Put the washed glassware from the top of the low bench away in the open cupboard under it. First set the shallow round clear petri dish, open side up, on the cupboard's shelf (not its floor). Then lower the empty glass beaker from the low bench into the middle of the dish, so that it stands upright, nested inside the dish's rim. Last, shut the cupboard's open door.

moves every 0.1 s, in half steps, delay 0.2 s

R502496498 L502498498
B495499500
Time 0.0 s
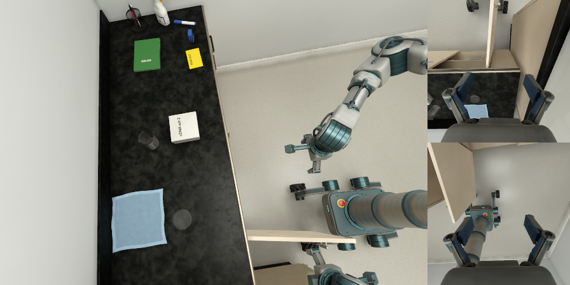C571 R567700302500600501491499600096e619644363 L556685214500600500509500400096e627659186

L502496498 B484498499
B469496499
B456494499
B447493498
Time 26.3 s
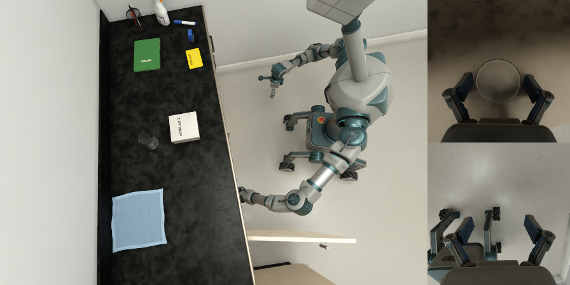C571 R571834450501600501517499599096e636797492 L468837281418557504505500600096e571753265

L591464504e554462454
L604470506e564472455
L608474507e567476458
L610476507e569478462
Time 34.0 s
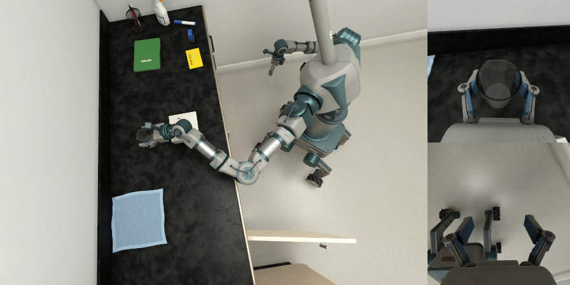C571 R577833491501600500557499582096e654797501 L401730338410543503503500600069e514730294

L585462542501518502500
L584482562500526500500
L581494573499530498500
L581496576499532498500
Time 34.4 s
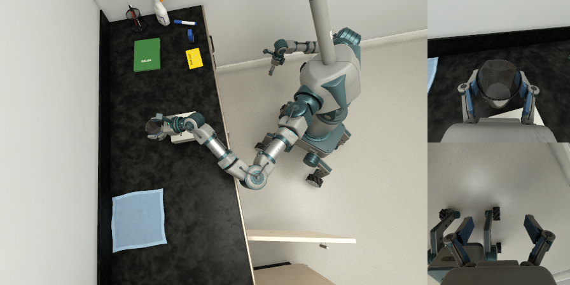C571 R577833491501600500557499582096e654797501 L417720345410542511512500599069e521724288

L581494576500534500500e517492489
L581494576500532500500
L576494572500530500500
L569496565500528500500
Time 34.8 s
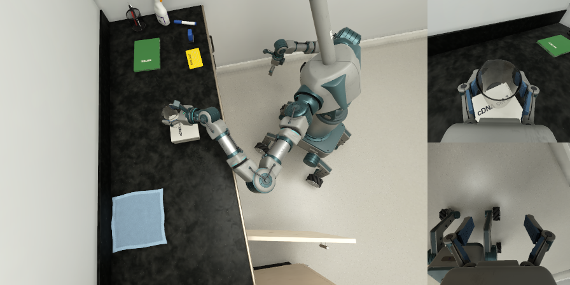C571 R577833491501600500557499582096e654797501 L434720361415542531535500594069e528720284

L553496549502522499500
L536496534502514499500
L519498518500508500500
hold
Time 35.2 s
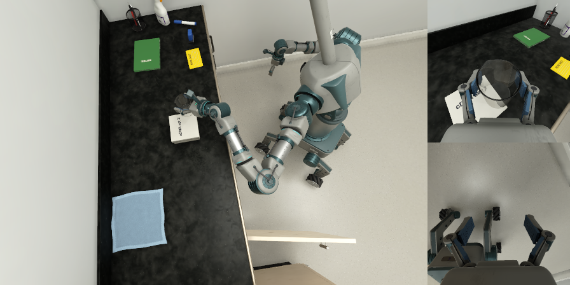C571 R577834491501600500557499582096e654797501 L447719373422542546550500586069e530718282

L503496501
hold
hold
B495498508
B485495521
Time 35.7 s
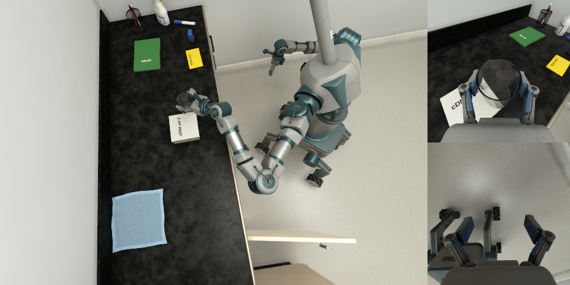C571 R577833491501600500557499582096e654797501 L448720375423542547552500585069e530718282

B475491536
B466487549
B459484559
B455482567
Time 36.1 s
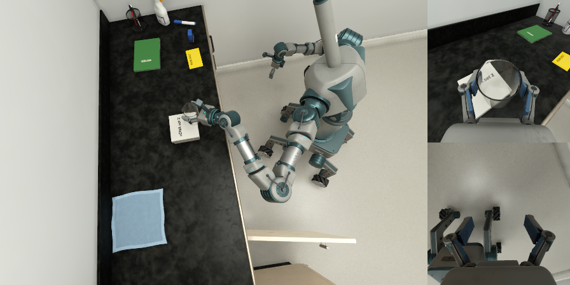C571 R576833484501600500550499586096e653797500 L457720358419542541545500589069e542719275

B452481571
B451481572
B453482569
B458483564
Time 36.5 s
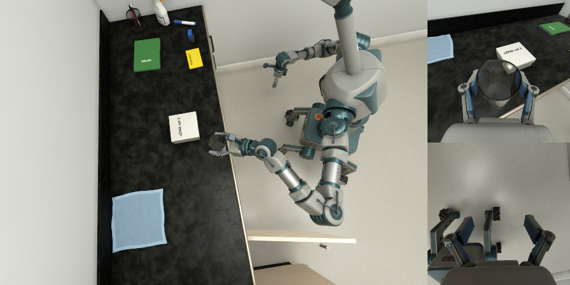C571 R579834466501600501532499595096e650797498 L487720319412542524527500596069e585719255

B464486554
B471489542
B481493528
B492497514
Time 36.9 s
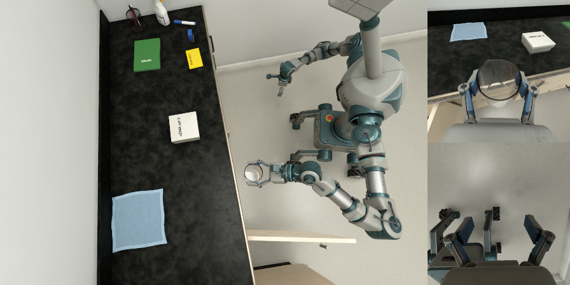C571 R584834452501600501514499599096e648797495 L520720290410542508509500600069e631719245

hold
hold
hold
hold
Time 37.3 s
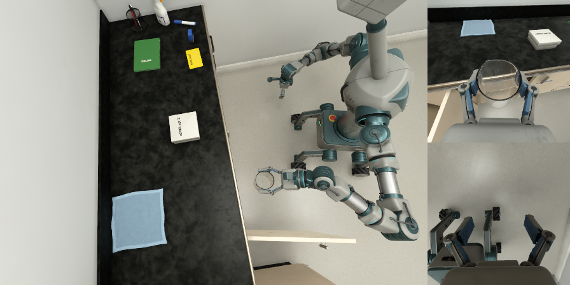C571 R584834449501600501510499599096e647797494 L527720284409542504505500600069e644719243

hold
hold
hold
L502520502
L502548502
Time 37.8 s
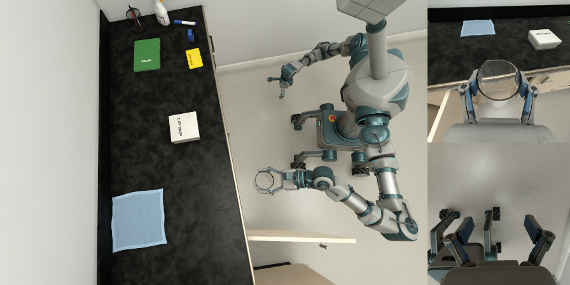C571 R584833449501600501510499599096e647797494 L527720284409542504505500600069e643718243

L500574502
L500590504
L500598504
L502602502
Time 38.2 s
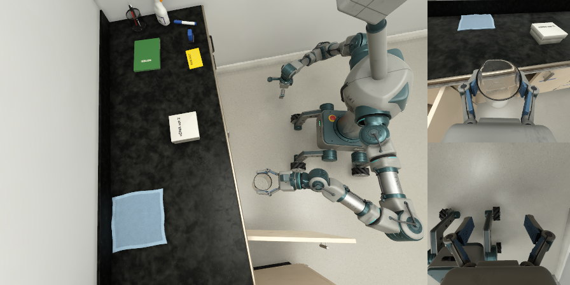C571 R584833449501600501511499599096e647797494 L527733285409542504505500600069e646717243

L502602502
L500602504500502500500
L500602504
L500602502
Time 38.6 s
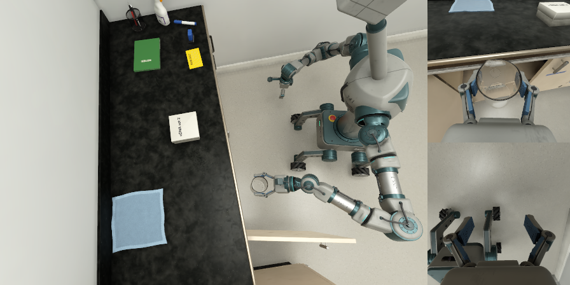C571 R584833449501600501511499599096e647797494 L526756285409542505505500600069e645718243

L500602502
L500600502
L496600502
L488598501
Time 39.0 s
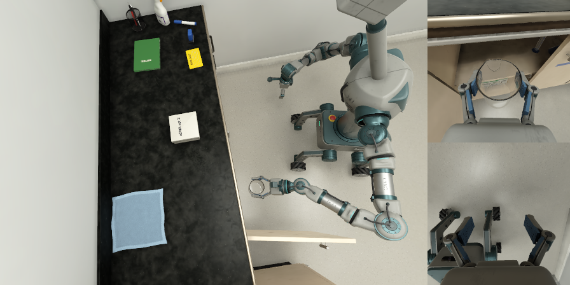C571 R584833449501600501511499599096e647797494 L526779285409542505506500600069e639724243

L468592500
L448582500
L430566499e430562527
L415548496
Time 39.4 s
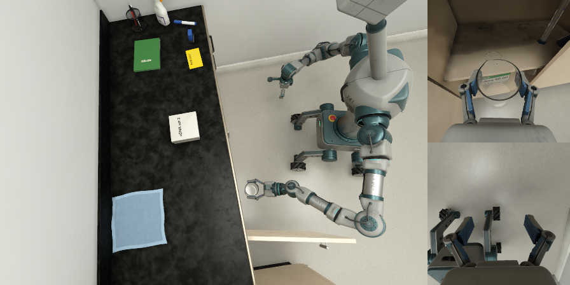C571 R584833449501600501511499599096e647797494 L520801285409542505506500600069e630735245

L405534493
L403528491500500498500
L407518491
L415510488
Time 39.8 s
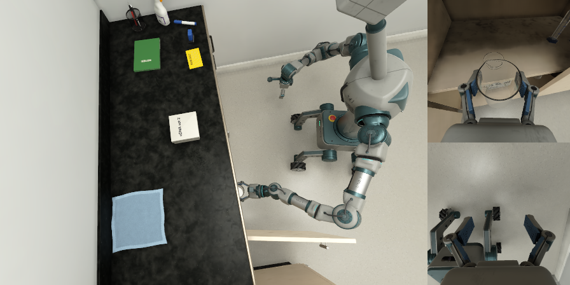C571 R584833449501600501510499599096e647797494 L501813284410542505506500600069e615747251

L433502491
L455496493
L478490496
hold
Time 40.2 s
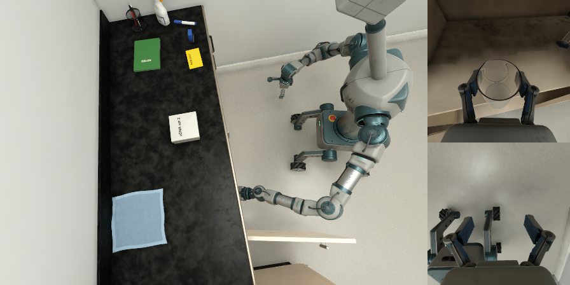C571 R584834449501600501510499599096e647797494 L485817282410543506506500600069e603754260

hold
hold
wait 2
L502494500
L502494498
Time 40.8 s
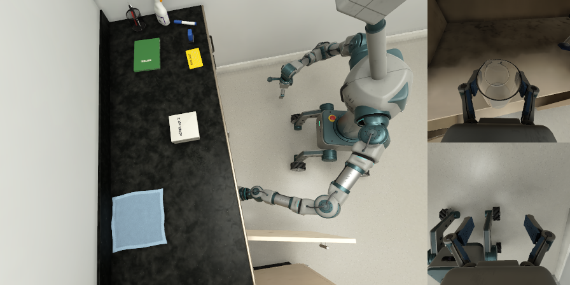C571 R584833449501600501511499599096e647797495 L483817282410543505506500600069e601755261

hold
hold
hold
L482496501
L460496503
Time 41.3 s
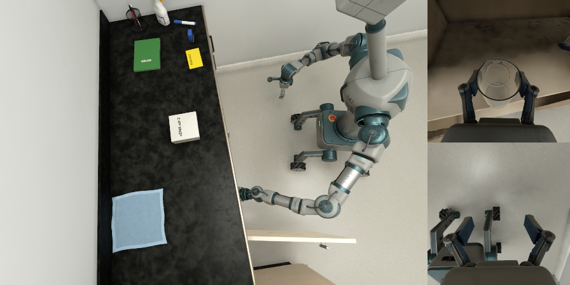C571 R584833449501600501511499599096e647797495 L483817282410542505506500600069e601755261

L446498504
L442500502
L444502502
L454506504
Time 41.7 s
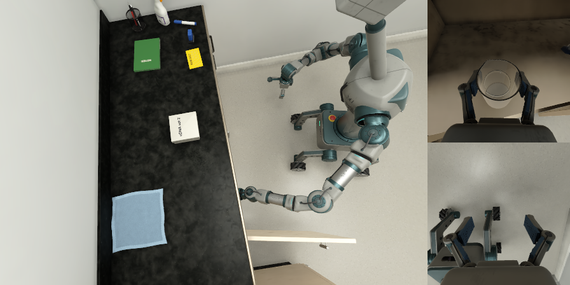C571 R584833449501600501511499599096e647797494 L473817282410542506506500600069e595756266

L472512502
L492518501
L502520500
L506516500
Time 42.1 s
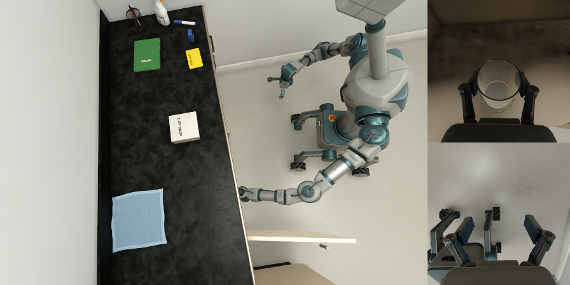C571 R584834449501600501510499599096e647797494 L464820282410542506506500600069e587761277

L506508502
hold
hold
hold
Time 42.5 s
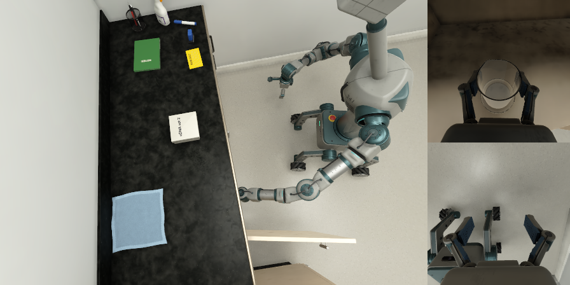C571 R585833449501600501511499599096e647797494 L464822282409542505506500600069e586764280

L504508504500500500527
hold
hold
L502488500
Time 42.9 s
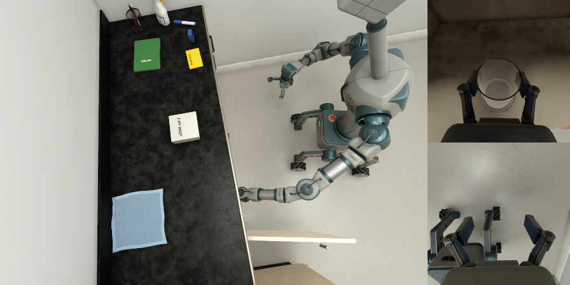C571 R585834449501600500511499599096e647797494 L465824282410543505506500600074e586764281

hold
hold
L506494502
L524488500
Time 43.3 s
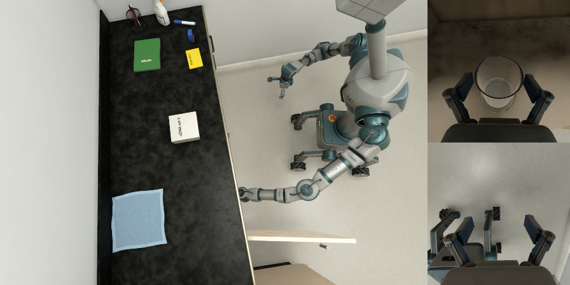C571 R584833449501600501510499599096e647797494 L464824282409542505506500600096e587765280

L548482498
L568478497
L580476498
L586470501
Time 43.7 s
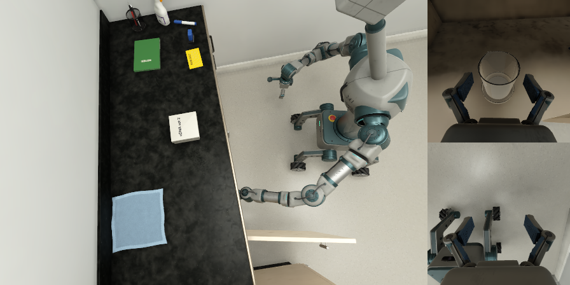C571 R584833449501600501510499599096e647797495 L471822282409542505505500600096e591763274

L591466507
L593462511
L593460513
L587462513
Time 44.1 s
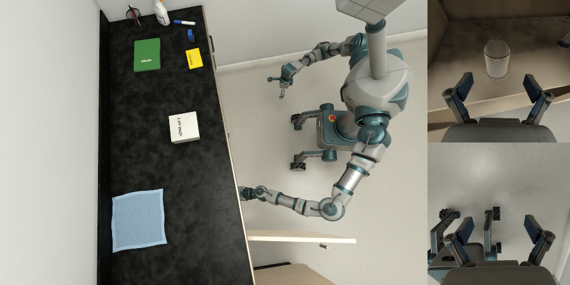C571 R584833449501600501511499599096e647797495 L490817282410542505505500600096e605756259

L579466512
L561472509
L541480507
L518490505
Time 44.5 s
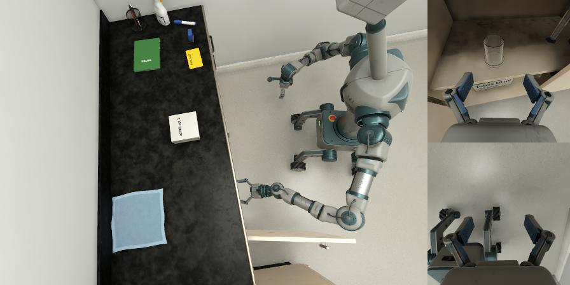C571 R584833449501600501511499599096e647797495 L509810285410543505505500600096e618747250

L506494502498500500500
L502496502
hold
hold
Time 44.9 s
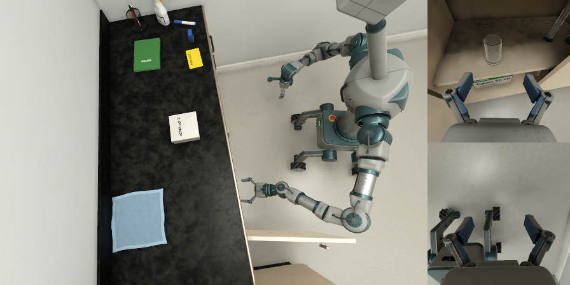C571 R584833449501600501511499599096e647797494 L512808285410543505505500600096e622744248

hold
hold
L500498502
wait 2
L502496500
hold
